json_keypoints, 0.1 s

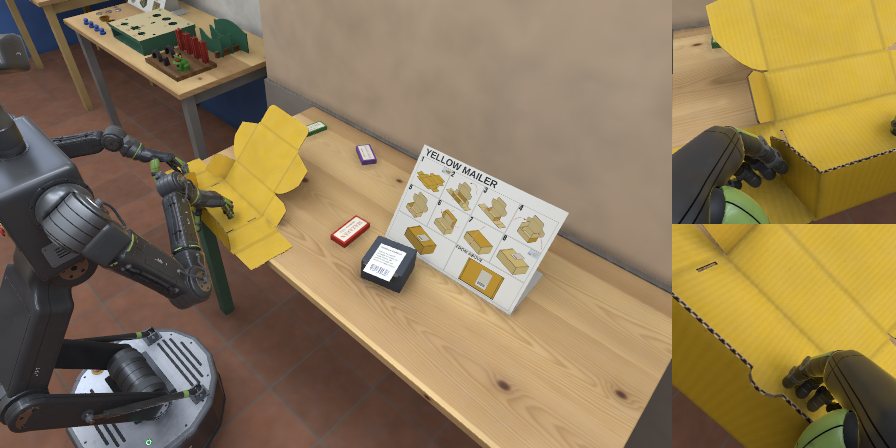R 406 -23 817, -3 -2 -100, 100 4 -3, 92, tips 15 -8 124, 21 99 125, 3 98 124, -13 91 122, -27 91 108. L 402 180 853, -5 -55 -83, -100 10 0, 72, tips 15 -3 124, 19 -88 126, 4 -91 125, -13 -91 122, -27 -91 109. Base. Camera -73 -1050 1808, 51 51 -69, 71 -71 0
{"right": {"points": [410.2, -20.2, 937.3, 350.4, -25.4, 819.4, 462.0, -20.6, 815.5], "thumb": [15.0, -8.3, 124.2], "index": [21.0, 99.3, 124.8], "middle": [3.1, 97.8, 123.7], "ring": [-12.6, 90.8, 121.8], "little": [-27.2, 91.3, 108.5]}, "left": {"points": [407.9, 246.4, 953.4, 356.0, 184.8, 853.2, 447.4, 176.0, 853.5], "thumb": [14.9, -2.9, 124.4], "index": [19.4, -88.3, 125.8], "middle": [4.0, -91.2, 125.4], "ring": [-12.8, -91.2, 121.9], "little": [-27.2, -90.7, 108.6]}, "base": [0.0, 0.0, 0.000]}

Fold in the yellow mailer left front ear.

{"right": {"points": [411.9, -20.1, 926.9, 348.7, -26.0, 811.6, 456.4, -20.9, 803.0], "thumb": [15.1, -7.8, 124.6], "index": [21.2, 96.9, 125.3], "middle": [4.3, 94.2, 125.3], "ring": [-12.6, 90.6, 121.8], "little": [-27.6, 92.6, 107.6]}, "left": {"points": [410.5, 212.3, 963.9, 356.1, 161.7, 858.7, 449.2, 151.6, 857.1], "thumb": [15.0, -3.4, 124.4], "index": [21.3, -92.7, 124.8], "middle": [4.0, -91.0, 125.4], "ring": [-12.7, -90.9, 121.9], "little": [-27.7, -92.9, 107.8]}, "base": [0.0, 0.1, 0.000]}
